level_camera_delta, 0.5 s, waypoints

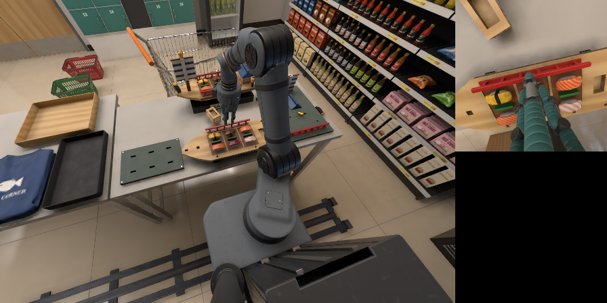R 4 615 568, -1 100 0, 69 1 73, 25. Base. Camera 728, 0 85 53, 100 0 0

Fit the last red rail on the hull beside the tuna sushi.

R500492501500500500500 B500500500
